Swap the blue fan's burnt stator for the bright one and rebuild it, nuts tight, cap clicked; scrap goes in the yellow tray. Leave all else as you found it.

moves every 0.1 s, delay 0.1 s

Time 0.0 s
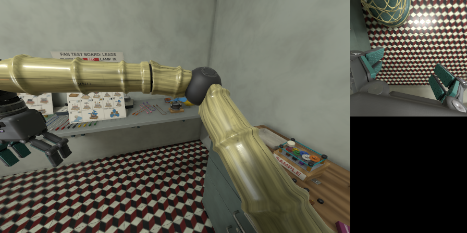C527 R406566309500600501400500500112e521522340

hold
B503500501
B510500504
B519500509
B528500514
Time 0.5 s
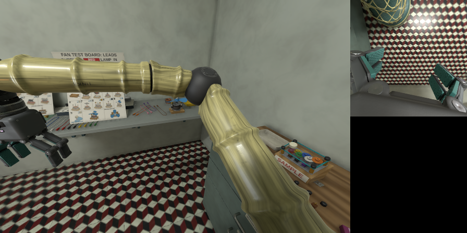C527 R406566309500600501400500500112e521522340

B537501518
B545501522
B553501524
B559501527
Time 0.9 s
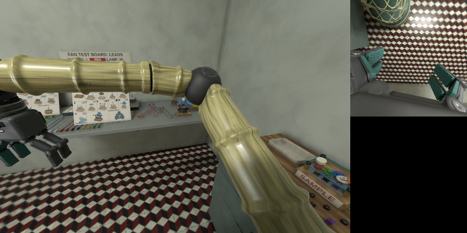C527 R406566309500600501400500500112e521522340

R499500500 B564502530
B567502532
B569502532
B570502532
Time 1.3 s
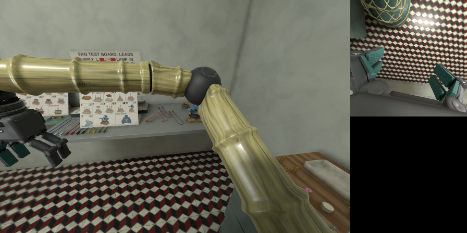C527 R406566308500600501400500500112e522522336

B569502532
B567502531
R500500499 B564502529
B559502527
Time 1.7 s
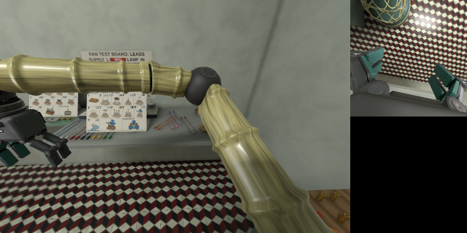C527 R406566308500600500400500500112e521522340

B552501524
B545501520
B537501517
R500500500 B528501513
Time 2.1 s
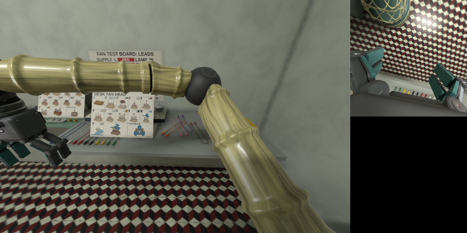C527 R406566308500600500400500500112e521522339

B518500508
B509500503
hold
hold
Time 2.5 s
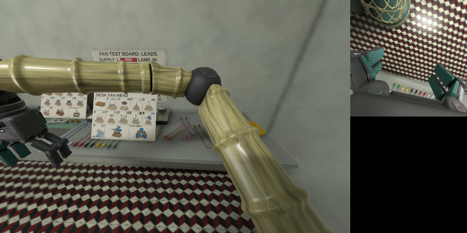C527 R406566309500600500400500500112e521522340

hold
hold
R500499500
R500493500e500493500
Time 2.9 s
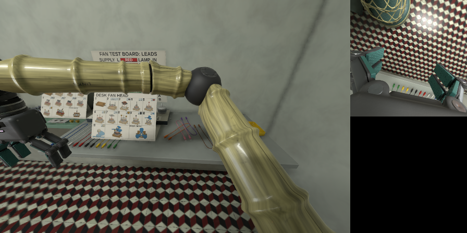C527 R406566309500600500400500500112e521522340

R500485500e500485500
R500478499e500479500
R500474499e500477499
R500475500e500477499
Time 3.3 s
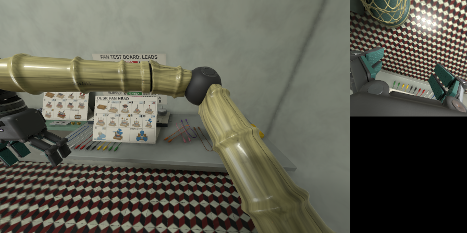C527 R406564309500600501400500500112e521521340

R501477500e500478500
R501479500e500479500
R500480500e500480500
R500486500e500482501
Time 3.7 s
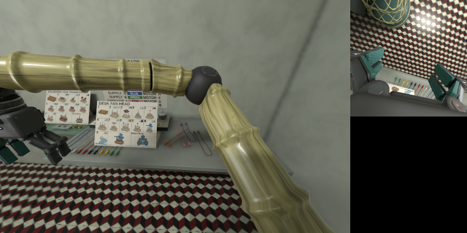C527 R406564309500600501400500500112e521521340

R500493500e500489502
hold
hold
hold
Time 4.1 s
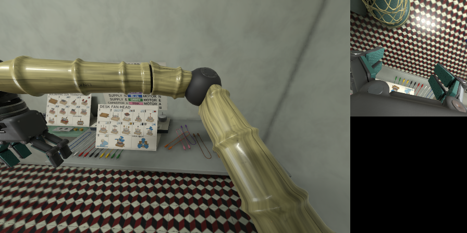C527 R407566309500600500400500500112e521522340

hold
R505500503500500500460
R512501506500500500460
R523502511500500500460
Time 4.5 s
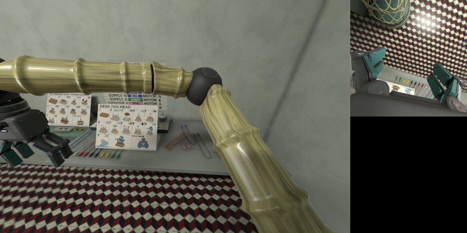C527 R409566310500600500400500500086e524522341

R533503515500500500460
R542504520499501500471
R548505523
R550505524
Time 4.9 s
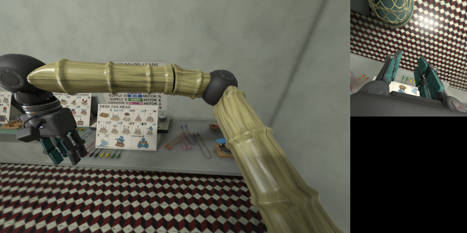C527 R423568317499600500400499501042e536524345

R550505524500500499500
R550505524
R550505525
R551505525
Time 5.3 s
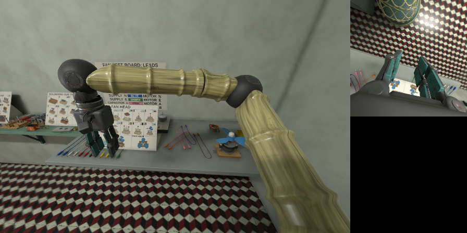C527 R447571328499600500400499501042e564530349

R551505524
R550505524e550516498
R550504524e549517496
R550505524500501499500
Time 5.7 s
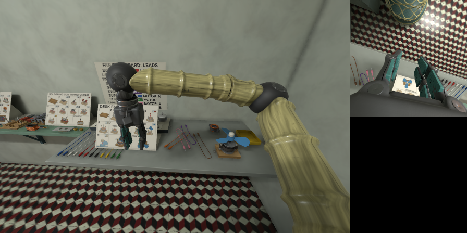C527 R466573338499600500400499501042e581534349

R550504524
R550504524e550497480
R550505525e549495477
R550504524
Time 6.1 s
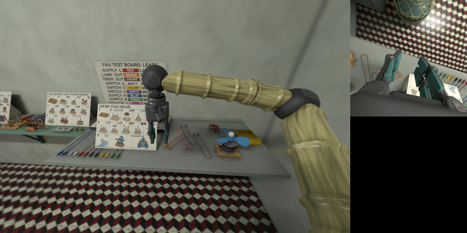C527 R488575348500600500400500502042e603538344

R550505524
R550506525
R550505524
R550505524e537507477
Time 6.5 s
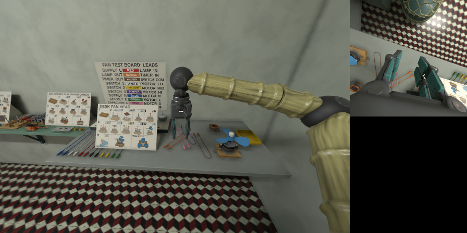C527 R512577360500600500400500502042e626544333

R550505524e536500473
R550505524500501500500
R550505524
R550506524
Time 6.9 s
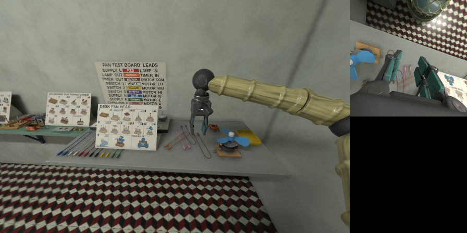C527 R532580369499600499400499503042e638545325

R550506524
R549506523
R549506524501501499500e520513483
R549506524e518515485
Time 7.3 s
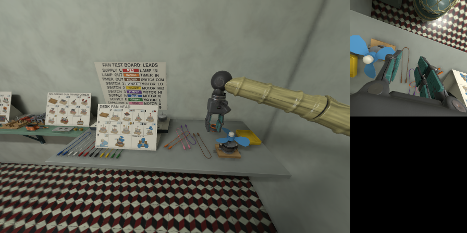C527 R556583381499600499400499503042e651552314

R549507524
R545507522
R539506519
R529504514
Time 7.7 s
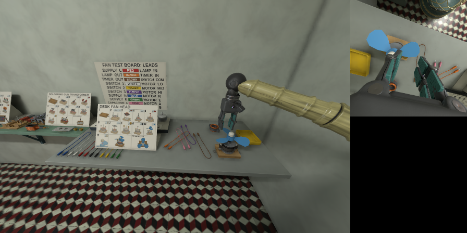C527 R575586390499600500400499504042e657557308

R520503510
R512502506
R506501504
hold
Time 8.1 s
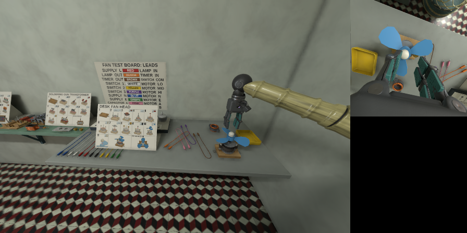C527 R582587393500600500400500504042e659558307

hold
hold
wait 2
R499499500
R498499500
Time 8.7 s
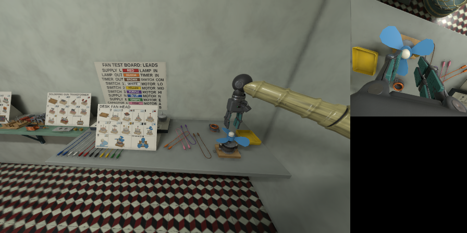C527 R582587394500600500400500504042e659558307

hold
hold
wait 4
R503503499
R507507498
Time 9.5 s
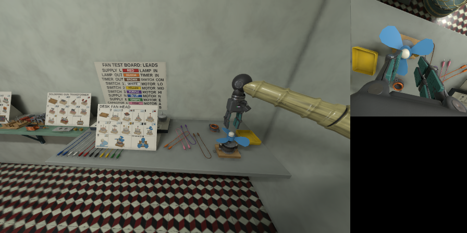C527 R582587393500600500400500504042e659558307

R508512497501501500500
R507516497
R503522498500500500500
R500525500
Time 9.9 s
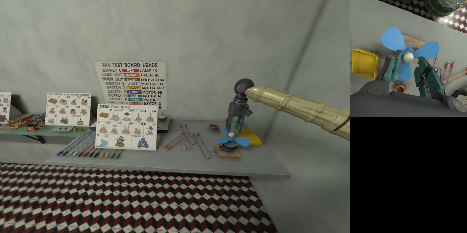C527 R585594393500600501400500504042e662561304

R500521500
R500513500e502507499
R499506499e501506500
hold
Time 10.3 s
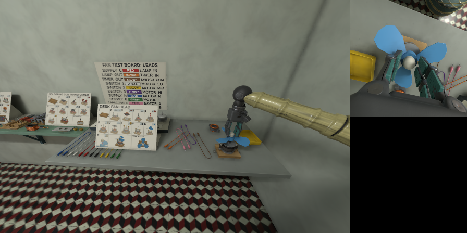C527 R585601393500600501400500504042e662564304

hold
R500499500500500500460
R500499500500500500460
R499499500500500500461
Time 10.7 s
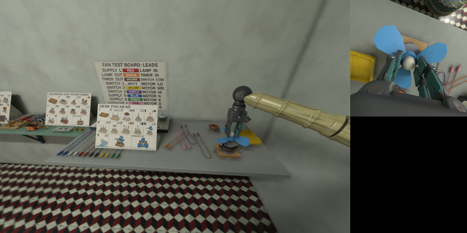C527 R585601393500600501400500504030e662564304

hold
hold
hold
R500496499
R500493499
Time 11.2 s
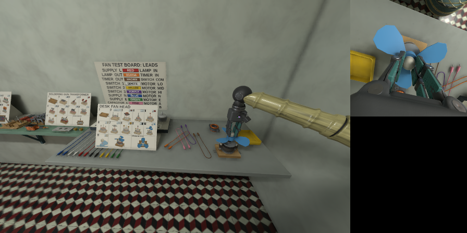C527 R585600393500600501400500504027e662563304

R499494500
hold
R499500500
hold
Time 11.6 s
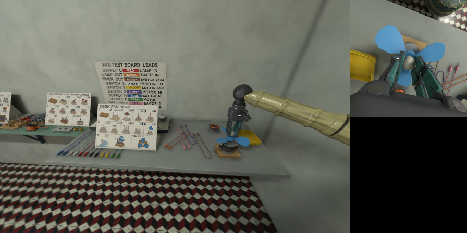C527 R585599393500600501400500504027e662563304

hold
R499494500
R498488499
R491482495
R481479491
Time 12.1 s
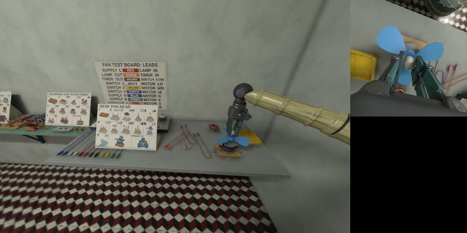C527 R585597392500600501400500504027e662562304

R468482485
R458490480e489493513
R454499478e488496515
R454507478e488497515
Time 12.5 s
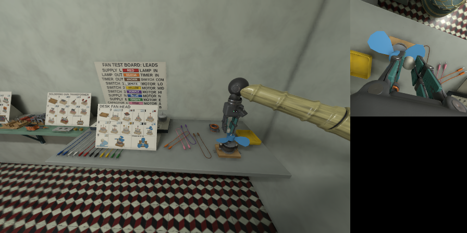C527 R570590385500600501400500504027e657558309

R456516478e488500515
R458523479
R463532482
R469538485
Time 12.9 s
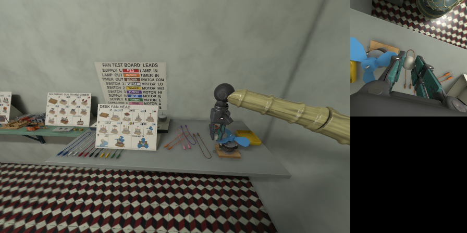C527 R552598376500600501400500504027e652558315

R476544489
R483547492e495520510
R490545495e499521506
R495541497500500500500e500519504
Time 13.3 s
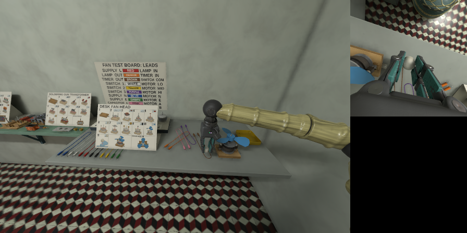C527 R543614372500600501400500504026e650563319

R498534499
R499529500
R500522500
R500517500
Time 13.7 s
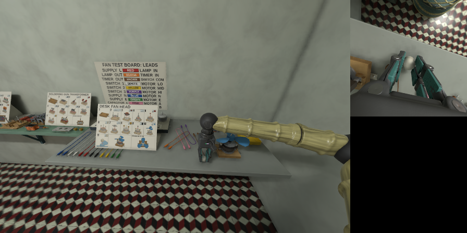C527 R542631372500600500400500504026e650570321

R500510499
R500505500
hold
hold
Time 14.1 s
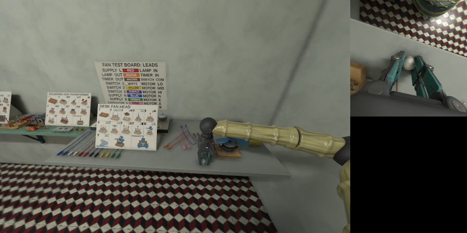C527 R542634371500600501400500504027e650572321

R500500500
hold
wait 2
R499500500500500500515
hold
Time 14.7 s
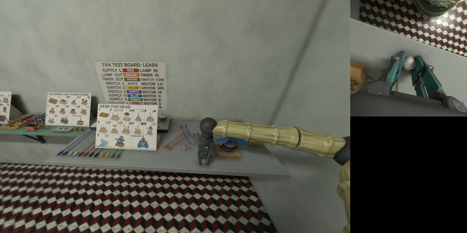C527 R542634371500600500400500504030e650571321

hold
hold
R500497500
R500493500
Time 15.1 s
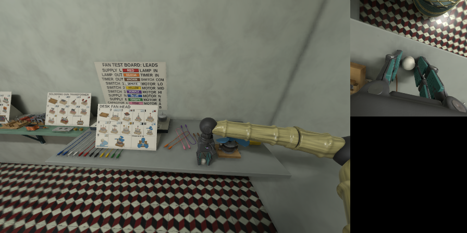C527 R542634371500600500400500504042e650572321

R500486500
R499476500
R499468500500500500514
R499461500
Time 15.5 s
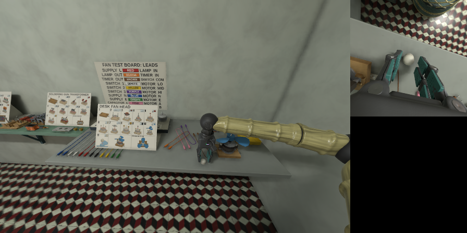C527 R542627372500600501400500504042e650569320

R501456500e500484497
R506451503e500484496
R514452507
R524457512
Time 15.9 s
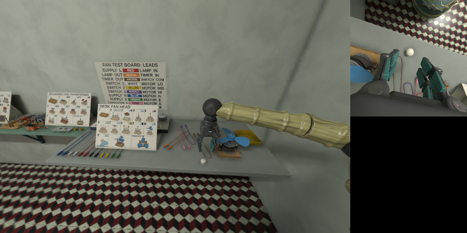C527 R545605373500600501400500504056e650559318

R534465517
R541474520
R545482522
R547489523e513505485
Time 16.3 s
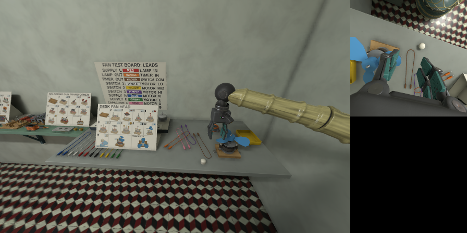C527 R562593381500600500400500504056e656557310

R547495523e513508486
R545502522e511509488
R539508519
R527515514
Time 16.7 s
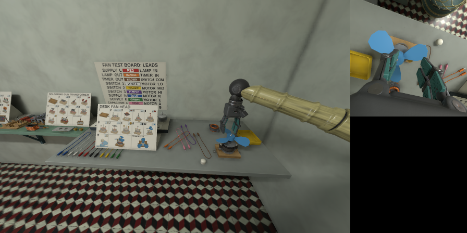C527 R581593390499600500400499504056e661560305

R516517509
R506514503
R501509501
R499505500
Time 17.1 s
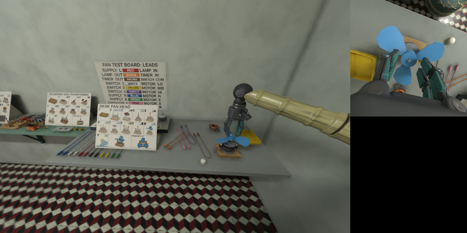C527 R585599393500600500400500504056e662562304

hold
hold
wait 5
R499504499
R498509498
